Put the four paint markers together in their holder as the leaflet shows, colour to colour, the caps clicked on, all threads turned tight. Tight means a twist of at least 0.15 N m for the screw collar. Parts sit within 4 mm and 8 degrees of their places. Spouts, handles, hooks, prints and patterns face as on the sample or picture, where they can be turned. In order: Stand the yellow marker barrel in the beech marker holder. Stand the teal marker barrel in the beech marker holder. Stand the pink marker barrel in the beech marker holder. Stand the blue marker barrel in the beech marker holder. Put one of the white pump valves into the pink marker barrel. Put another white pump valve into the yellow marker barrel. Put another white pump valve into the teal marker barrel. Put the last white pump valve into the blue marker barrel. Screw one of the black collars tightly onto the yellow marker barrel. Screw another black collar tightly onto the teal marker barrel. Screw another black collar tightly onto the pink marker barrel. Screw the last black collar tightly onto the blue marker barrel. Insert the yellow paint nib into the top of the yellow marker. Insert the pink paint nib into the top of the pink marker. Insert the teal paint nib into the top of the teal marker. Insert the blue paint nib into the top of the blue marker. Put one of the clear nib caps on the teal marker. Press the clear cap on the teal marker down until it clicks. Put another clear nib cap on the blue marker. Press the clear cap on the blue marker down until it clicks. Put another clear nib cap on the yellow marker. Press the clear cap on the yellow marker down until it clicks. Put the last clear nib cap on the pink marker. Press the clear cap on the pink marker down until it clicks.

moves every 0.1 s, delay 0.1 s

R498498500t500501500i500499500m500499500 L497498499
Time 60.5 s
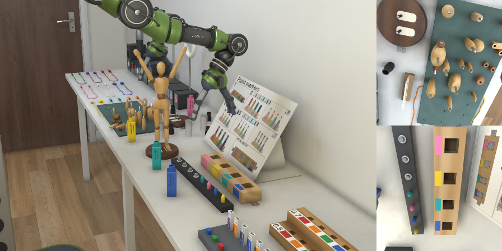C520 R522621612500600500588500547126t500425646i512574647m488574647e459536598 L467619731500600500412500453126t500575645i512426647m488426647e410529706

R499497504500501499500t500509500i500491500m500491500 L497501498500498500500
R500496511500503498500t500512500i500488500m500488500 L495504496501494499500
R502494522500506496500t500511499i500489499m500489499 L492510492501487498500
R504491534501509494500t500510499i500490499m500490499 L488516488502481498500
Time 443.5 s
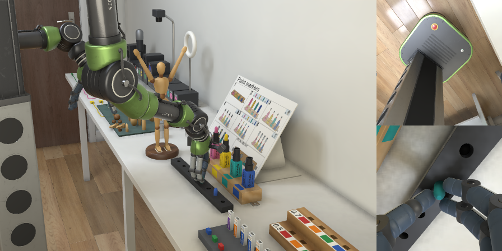C520 R511666583500600500456500410005t500487645i512512647m488506647e454567511 L423615607500600500596500471126t500575645i512426647m488426647e338548560

Rt500505499
Rt500503500i500495499
hold
hold
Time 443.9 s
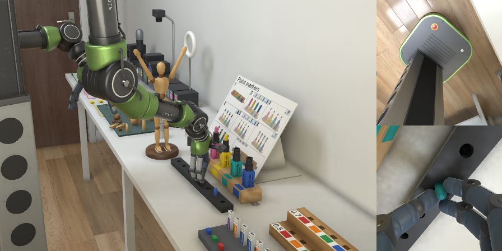C520 R511666583500600500456500410002t500490645i512513647m488506646e454567511 L423615607500600500596500471126t500575645i512426647m488426647e338548560

Ri500495498
hold
R500496500
R500492500
R500487500
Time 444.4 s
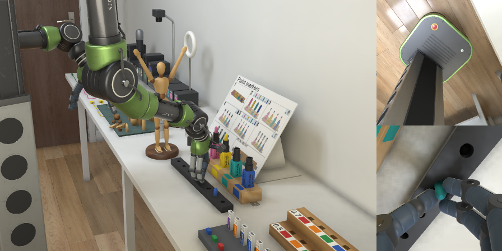C520 R511665583500600500456500410002t500490646i512512647m488506646e454567511 L423615607500600500596500471126t500575645i512426647m488426647e338548560

R500483499
R504476500
R509468501499499501500
R517458503
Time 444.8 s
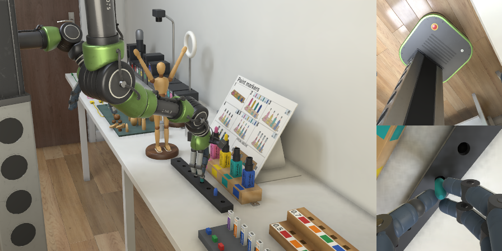C520 R512661583500600500456501410002t500490646i512512647m488506646e452567509 L423615607500600500596500471126t500575645i512426647m488426647e338548560

R524451503498500501500
R532446504498500501500
R537444505
R542445505498500500500
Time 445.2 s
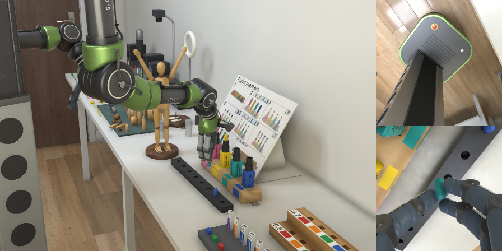C520 R518646584499600499457499410002t500490646i512512647m488506646e453567509 L423615606500600500596500471126t500575645i512426647m488426647e338548560

R544450505498500500500
R543463505497500500500
R539478505
R527496503498500500500
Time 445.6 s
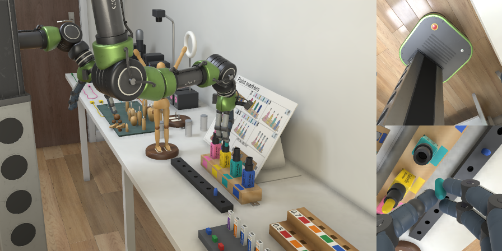C520 R532630586499600497457497410002t500490646i512512647m488506646e460566515 L423615607500600500596500471126t500575645i512426647m488426647e338548560

R515507501
R505510500
hold
R499502499
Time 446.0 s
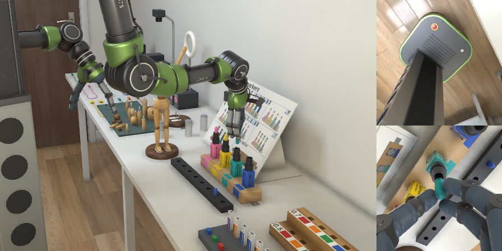C520 R539630586499600495457495410002t500490646i512512647m488506646e465565519 L423615607500600500596500471126t500575645i512426647m488426647e338548560

hold
hold
hold
R499502500501501500500
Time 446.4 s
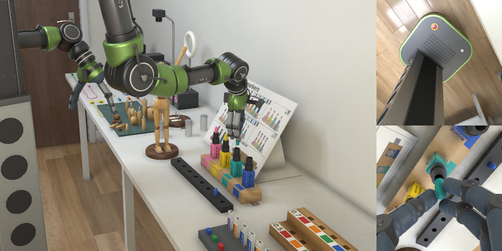C520 R539631586499600495457495410002t500490646i512512647m488506646e465565519 L423615607500600500596500471126t500575645i512426647m488426647e338548560

R499504500
R498506499
R499507499
R499509499
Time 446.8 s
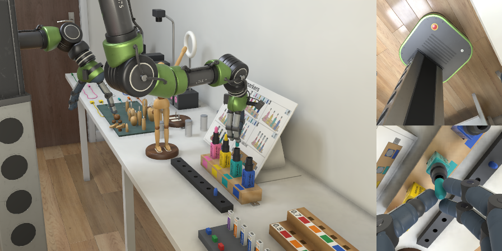C520 R539632586499600496456496410002t500490646i512512647m488506646e465565519 L423615607500600500596500471126t500575645i512426647m488426647e338548560

R499511500
R499512500
R499512500
R499511499
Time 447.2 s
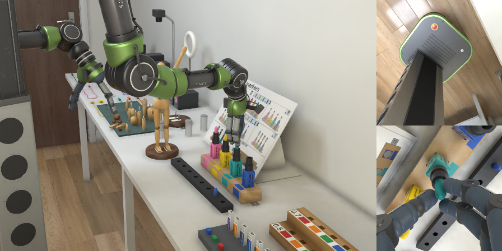C520 R539636587499600496456496410002t500490646i512512647m488506646e466565519 L423615607500600500596500471126t500575645i512426647m488426647e338548560

R499510499
R500509499
R499509499
R499507499
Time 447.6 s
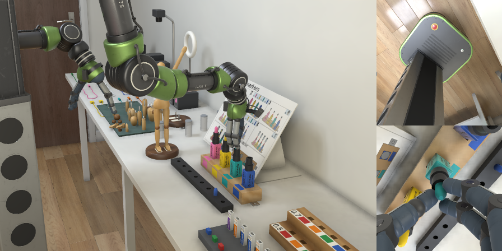C520 R539638587499600496456496410002t500490646i512512647m488506646e466565520 L423615606500600500596500471126t500575645i512426647m488426647e338548560

hold
R499504499
R499502499
R499500499
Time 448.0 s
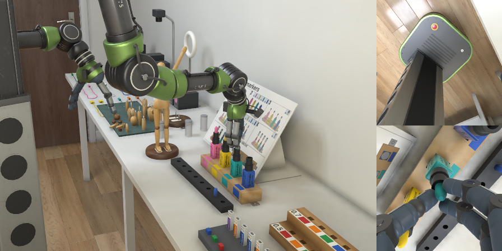C520 R539638587499600496456496410002t500491645i512512646m488506646e466565520 L422615606500600500596500471126t500575645i512426647m488426647e338548560

R499499499
hold
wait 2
Rt500501499i500498499
Rt500501500i500501500
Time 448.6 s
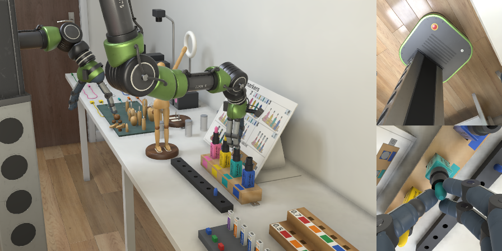C520 R539638587499600496456496410002t500490646i512512647m488506646e466565519 L423615607500600500596500471126t500575645i512426647m488426647e338548560

Rt500499500i500502500m500502500
Rt500497500i500503500m500503500
Rt500495500i500504500m500505500
Rt500491500i500507500m500509501
Rt500493500i500504500m500508501
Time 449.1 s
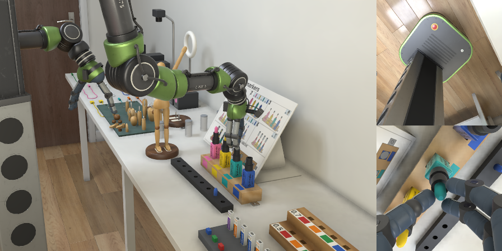C520 R539638586499600496456496410010t500486646i512516647m488510646e466565519 L423615607500600500596500471126t500575645i512426647m488426647e338548560

Rt500496500i500501500m500506501
hold
Rm500502500
Ri500499500
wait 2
R500492499
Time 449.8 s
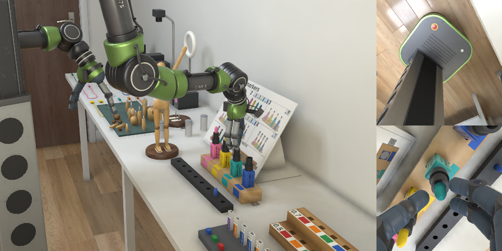C520 R539638586499600496456496410020t500481646i512518647m488518647e466565519 L423615607500600500596500471126t500575645i512426647m488426647e338548560

R499485498
R495477494501502500500
R488475487502503500500
R479486474502506500500
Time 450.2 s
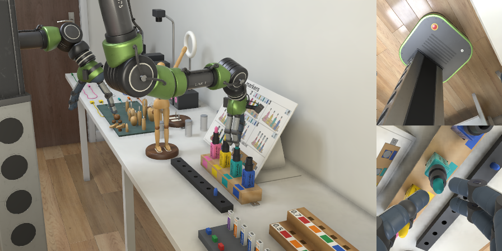C520 R538633586499600497455496411020t500481646i512518647m488518647e465566519 L423615607500600500596500471126t500575645i512426647m488426647e338548560

R471501464502508500500
R468519458501509500500
R469531458501509499500
R472540461501509499500
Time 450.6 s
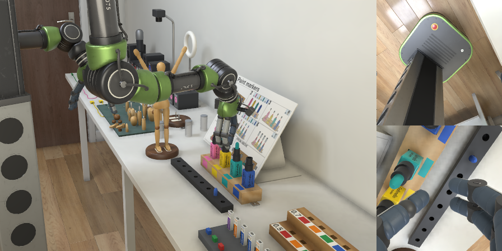C520 R530634575499600499448498415020t500481646i512518647m488518647e455567510 L423615606500600500596500471126t500575645i512426647m488426647e338548560

R476544465501508499500
R481544473500507499500
R487541480500506499500
R492533489
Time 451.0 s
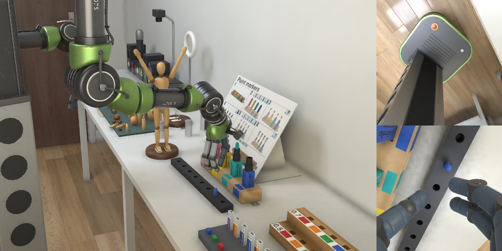C520 R522648564500600500440500420020t500481646i512518647m488518647e445567503 L423615606500600500596500471126t500575645i512426647m488426647e338548560

R496525494
R498514498
hold
hold
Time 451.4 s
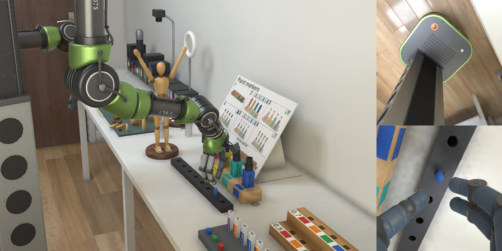C520 R521656562500600500438500421020t500481646i512518647m488518647e445567503 L423615606500600500596500471126t500575645i512426647m488426647e338548560

R500500500
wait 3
R500503500
R500507500
R500509500
R500510500
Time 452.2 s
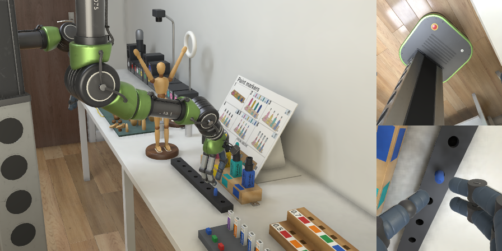C520 R521657562500600500438500421020t500481646i512518647m488518647e445567503 L423615606500600500596500471126t500575645i512426647m488426647e338548560

R500511500
R500513500
R500514500
R500514500
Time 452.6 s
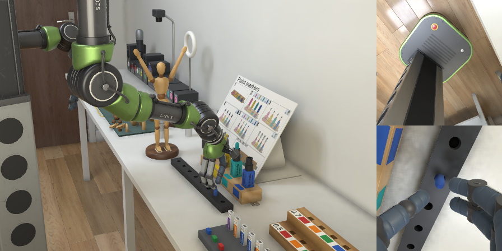C520 R521660562500600500438500421020t500481646i512518647m488518647e447567504 L423615606500600500596500471126t500575645i512426647m488426647e338548560

R500513500
R500510500
hold
hold
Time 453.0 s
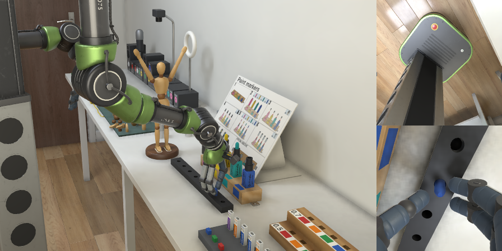C520 R521665562500600500438500421020t500481646i512518647m488518647e449567506 L423615606500600500596500471126t500575645i512426647m488426647e338548560

hold
hold
Rt500505500i500496500m500496500
Ri500495500m500495500
Rt500506500i500495500m500495500
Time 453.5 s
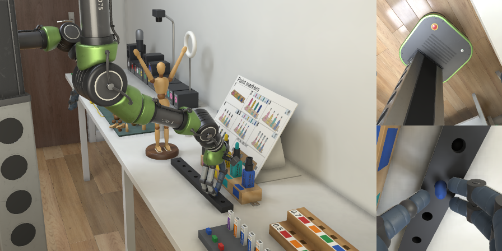C520 R521666562500600500438500421016t500483646i512516647m488516647e449567506 L423615606500600500596500471126t500575645i512426647m488426647e338548560

Rt500506500i500495500m500495500
Rt500506500i500495500m500495500
Rt500506500i500495500m500495500
Rt500500499i500500499m500495500
